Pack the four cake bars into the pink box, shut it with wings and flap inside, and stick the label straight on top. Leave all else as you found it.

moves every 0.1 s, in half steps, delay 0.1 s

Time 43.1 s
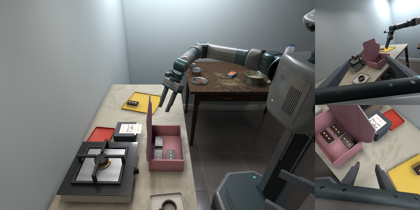C533 R507657476463589473442500581055e577598565 L578615322428507569569513571128e675675301

R428506603501548502503
R423506600501548502500e501498502
R419506598501548502500e496500495
R413506595501548502500e485498486
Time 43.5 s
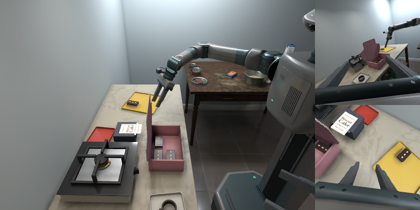C533 R494658492457589484466500594058e580598567 L578615322428507569569513571128e675675301

R409506593500548503500e479502479 Le497500500
R405506592500548503500
R404502590500548503500
R401504587501548502500
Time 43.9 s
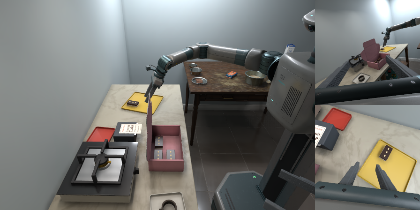C533 R479659508454589496493500600058e577598564 L578615322428507569569513571128e675675301

R398504587501548502500
R394504583501548502500
R399504579501546502500
R428502555503532503500
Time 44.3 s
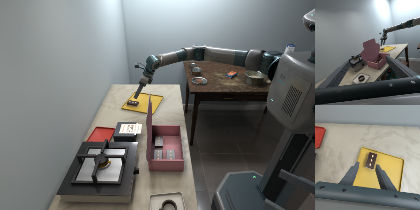C533 R462661522455589509520500598058e570599556 L578615322428507569569513571128e675675302

R463500530503518503500
hold
hold
hold
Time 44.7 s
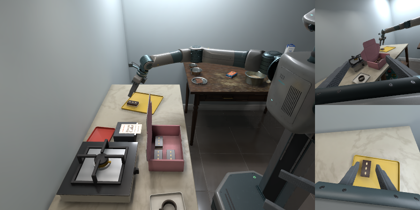C533 R455661527456588514531500595058e565599548 L578615322428507569569513571128e675675302

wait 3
R502498499
hold
hold
R500536500
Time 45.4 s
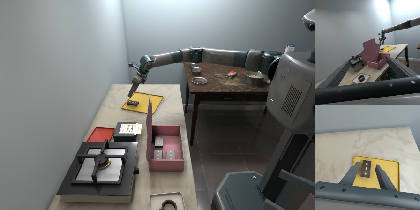C533 R454661527455588515531500595058e564599548 L578615322428507569569513571128e675675302

R500570500
R501598502
R501596502498500501497
R503574500
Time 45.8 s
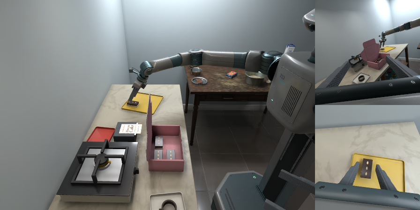C533 R454672527456588515531500595058e564604546 L578615322428507569569513571128e675675302

R503552500498500501497
R503526500
R502510499500500500497
hold
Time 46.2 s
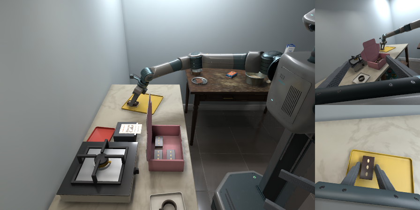C533 R454681527455588514531500595049e564609546 L578615322428507569569513571128e675675302

R503500500500500500497
hold
R504498502500500500497
hold
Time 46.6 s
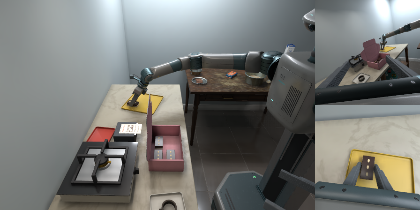C533 R454681527455588514531500595043e564610545 L578615322428507569569513571128e675675302

R503496500500500500497
hold
hold
R501498502500500500497
hold
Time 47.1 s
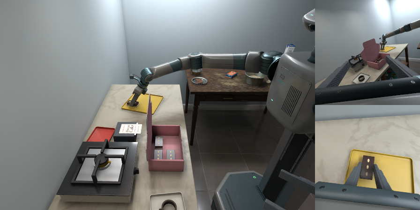C533 R454681527455588514531500595041e564610545 L578615322428507569569513571128e675675302

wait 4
R503498500500500500497
R504498502500500500496
R504498502500500500509
R503498503500500500497
R501498502500500500509
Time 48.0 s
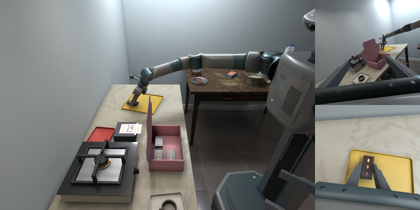C533 R454681527456588514531500595038e564609545 L578615322428507569569513571128e675675302

hold
R502498499500500500509
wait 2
R503480500
R503458500
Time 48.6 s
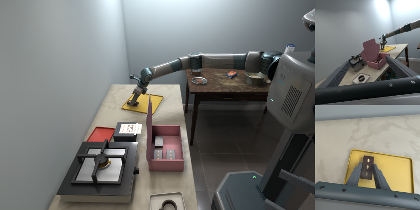C533 R454681527456588514531500595038e564609545 L578615322428507569569513571128e675675302

R507420496498496501500e502458514
R516394488498490501500
R537396470500478500500
R560418450500466500500
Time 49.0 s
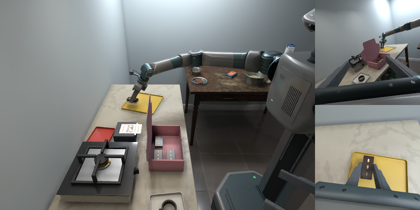C533 R455671526455588513529500596038e565604548 L578615322428507569569513571128e675675302

R575448434500456500500
R583468427499452498500
R583478425499450498500
R583482425499450498500
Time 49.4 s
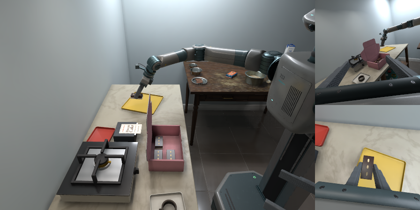C533 R465660517452588504508500600038e571599557 L579615322428507569569513571128e675675302

R586482425499450498500
R586482425499450498500
R586482425499450498500e522490526
R584484423499450498500 Le499500498
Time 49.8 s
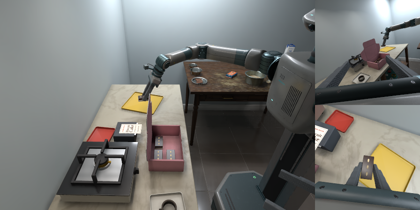C533 R479657505453588491480500598038e577599564 L578615322428507569569513571128e675675302

R583484422499450498500
R580484421499450498500
R577488418499450498500
R573490417499450498500
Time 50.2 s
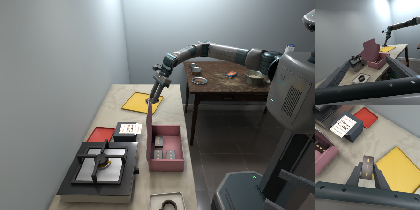C533 R492655492458588478453500588038e580596568 L578615322428507569569513571128e675675301

R568492414499452498500
R564492412499452498500
R558494409500450500500
R556496406500450500500
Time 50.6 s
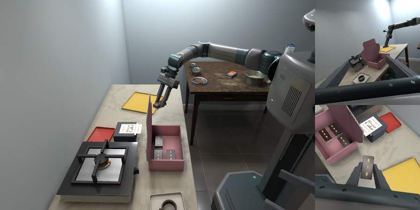C533 R504654478466588468431500572038e579597567 L578615322428507569569513571128e675675301

R549500404498450501500
R545502399497452500500
R538506398499452498500
R534508393500452500500
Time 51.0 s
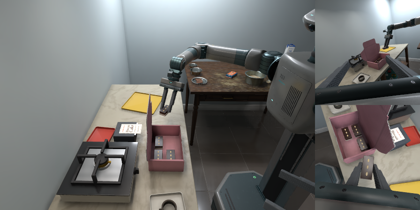C533 R512654462476588459413500550038e574598561 L578615322428507569569513571128e675675301

R525512390500450500500e443512420
R520514386498450501500e443512414
R512516383498452501500
R507518387498454501500
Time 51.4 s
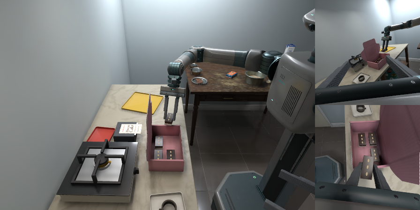C533 R516656444489588454403500523038e565600549 L578615322428507569569513571128e675674302

R504514417498468501500
hold
hold
hold
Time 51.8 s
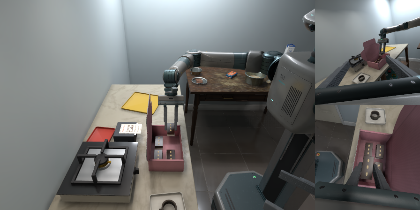C533 R517659429499588453400500503038e558602536 L578615322428507569569513571128e675675302

R501496504500500500500
R501498502
hold
R501518502
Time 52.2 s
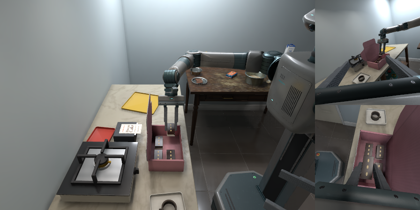C533 R517658429499588453400500502038e558602536 L579615322428507569569513571128e676675302

R501556504500498500500
R501592504
R501614504
R503604503
